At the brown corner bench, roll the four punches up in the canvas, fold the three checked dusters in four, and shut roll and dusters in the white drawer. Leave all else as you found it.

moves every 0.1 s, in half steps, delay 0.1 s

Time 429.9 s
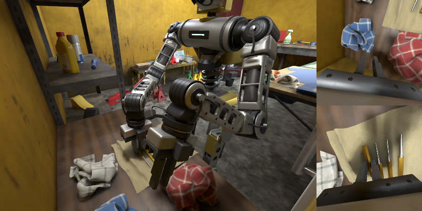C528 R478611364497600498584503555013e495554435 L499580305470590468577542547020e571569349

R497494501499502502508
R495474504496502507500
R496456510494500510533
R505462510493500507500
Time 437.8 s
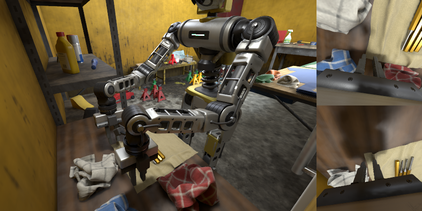C528 R453605372507598480584505554022e482554447 L483605326496600497584505555020e550565356

R510526504506500494500 L500526504504500493500
R508522502505500496500 L502524504504500493500
R503514502 L501514503
L500504500
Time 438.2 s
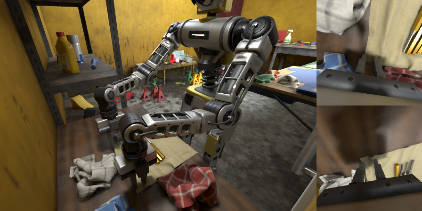C528 R454610372510598484584500555026e483554445 L483610327500600500584500555020e548564356

L500500500
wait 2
R500502500 L500504500
R500504500 L500506500
L500508500
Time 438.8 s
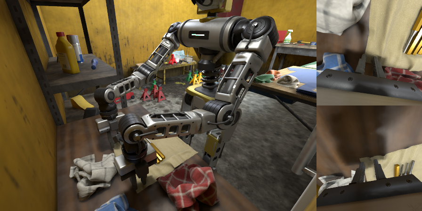C528 R454610372510598484584500555026e483554445 L483611327500600500584500555020e548564357

R503502499 L500506500
R501502498 L502506501
R500504500 L502508501
R500504500
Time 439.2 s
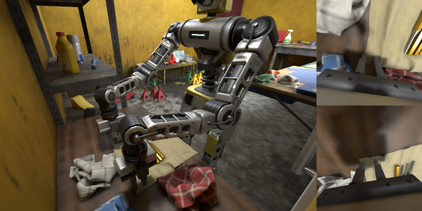C528 R455611372510598484584500555026e483554445 L483612327500600500584500555020e549564357

R500506500500500500496 L502508501500500500497
R503508499
R503508502501500498495 L503508502501500498494
R505508503 L503508502
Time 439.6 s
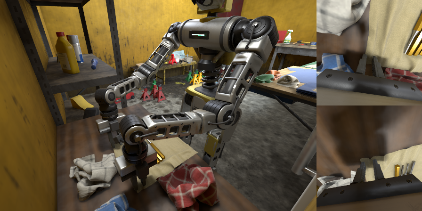C528 R455611372510598483584500555018e483554445 L483612327500600500584500555014e549564357

R505508503500500500496 L505508503500500500496
hold
R504508505501500498496 L505508503501500498497
R506508506 L506508501
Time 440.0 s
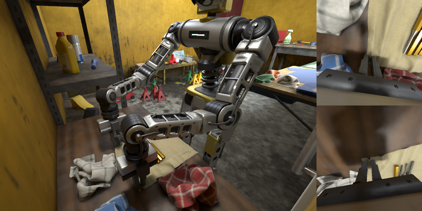C528 R455611372510598483584501555013e483555446 L484612327499600499584501555010e549565357

R506508506501500498497 L505508503
R506510506 L507508504
R504510505502500501495 L507508504501500498495
R506508506
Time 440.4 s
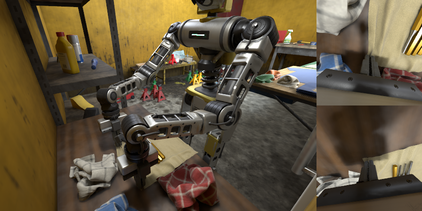C528 R456611373510598483584501555002e483556447 L485612328500600500584500555002e550565357

R506510506 L506508501
hold
R505508503
hold
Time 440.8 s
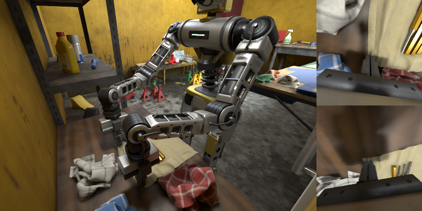C528 R457611373510598483584501555002e484556447 L485612328500600500584500555002e550566357

hold
R501508503
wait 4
R502508501501500498500
hold
R501506503 L502506501
R501500503 L502500501500500500500
R497494501500502500500 L501494498
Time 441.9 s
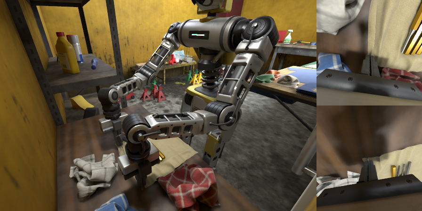C528 R457611374510598483583501555002e484556447 L485611328500600500584500555002e551566357

R494488499499502502500 L498488496499500502500
R491486495498502503500 L491486495498500503500
R488490493 L488490493498500503500
R483494490498500503500 L486494489
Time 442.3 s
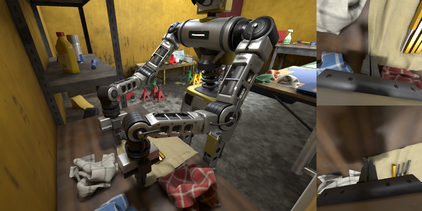C528 R456609373509598483584502554002e483556447 L484609327498600499584502555002e550565357

R478496486497500505500 L484496488498500503500
R478498486 L481496488
R481498488498500503500 L485498491
R488500493 L491500492499500502500
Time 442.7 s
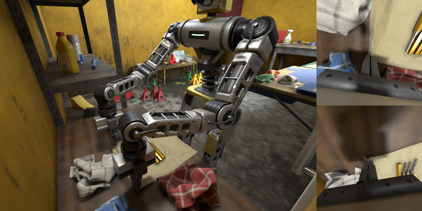C528 R452608371507598481584505554002e482553445 L481608325497600498584504555002e548563356

L496500495
R498500499
hold
hold
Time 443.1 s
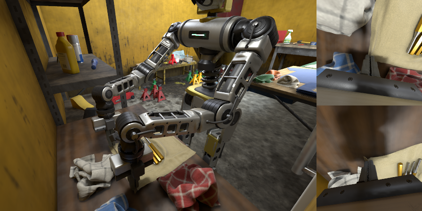C528 R450608370506598481584506554002e482552444 L480608324496600498584505554002e547562356

R502490501498500503500 L502492501498500503500
R503480502498502508500 L505480503495500509500
R507472507497502512500 L510468506491500511500
R513466510494500513500 L514462508490500513500
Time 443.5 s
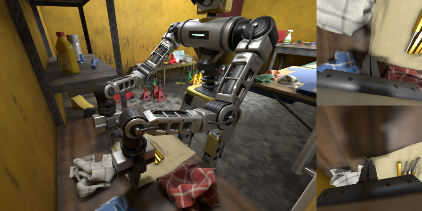C528 R451604370500598479584511553002e482555447 L481604325491599494583511554002e551565357

R516462512494500513500 L516460512493500512500
R520462513495502511500 L519462514494500510500
R524464515495502511500 L524464515494500510500
R526468516495502511500 L526468516494500510500
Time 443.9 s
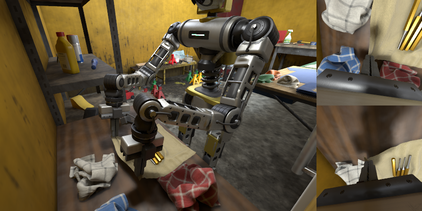C528 R455596373492596475583520552002e482559452 L484597328483598489582521553002e555569358

R528472519496500510500 L527470517495500509500
R531474519496500510500 L530474521493500507500
R531478522495502511500 L533480523492500509500
R536486522494502510500 L535486524494500510500e545516511
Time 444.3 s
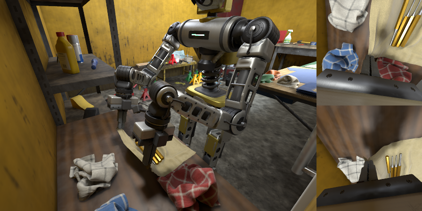C528 R461590377484595472582529550002e484563458 L491590332476596484580529552002e562573361

R538492523496500510500 L536492522495500509500
R538496523498500508500 L538498523496500507500
R536500525498502508500 L538500523496500507500
R538504526498502508500 L536502525496500507500
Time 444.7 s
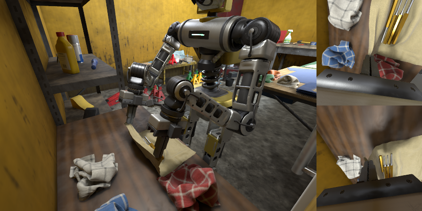C528 R469588382477592469580537548002e486567464 L499589337469593480578537551002e573577364

R539508524499500506500 L536508525497500505500
R535514524500500504500 L538514523498500503500
R533520523500500504500 L536518522498500503500
R534524521499500506500 L533524523497500505500
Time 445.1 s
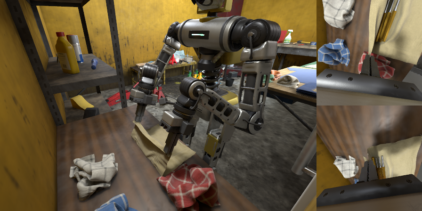C528 R477591388472591468578541547002e490571470 L507591342466591478577541550002e583579369

R531528519499502506500 L530528521497500505500
R527532517499502506500 L526532518497500505500e556498520
R522536514499500506500 L522538514497500505500
R518540513499500506500 L519542511497500505500
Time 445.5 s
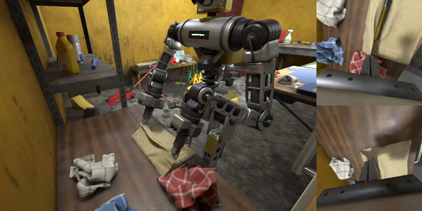C528 R484598392467589467576545546002e495574478 L514598347462589475575546548002e599580376

R511544509498500508500 L512542507496500507500
R505544503499502509500 L505542503496500507500
R498536499500502507500 L498536499
R495524497 L495526497499500502500
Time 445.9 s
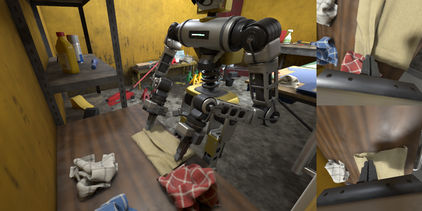C528 R486607393462586467574550545002e498576481 L515607347458587473573550547002e605579380

R497514498502500501500 L497514498
hold
hold
hold
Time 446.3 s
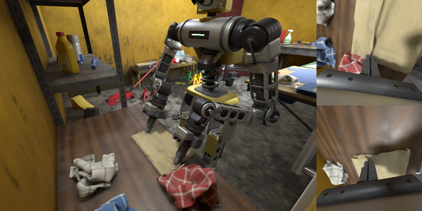C528 R485609393462586467574550546002e498576481 L515609347458587473573550547002e606579380

hold
R500498500500500500511 L500498500500500500511
R502494501500500500517 L502494501500500500517
R509482505502500497500 L510484506502500497500
R518472513505500491500 L519474512505500491500
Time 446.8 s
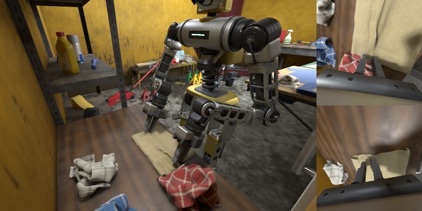C528 R486608393462586467574550546019e498576481 L515608347458587473573550547019e606579380

R525470517507498488500 L525470517507500488500
R528476519510498483500 L530474523509500485500e492502490
R528484524514500478500 L531484533513500480500e482504491
R527494528517500475500 L530494539516500474500e472506497
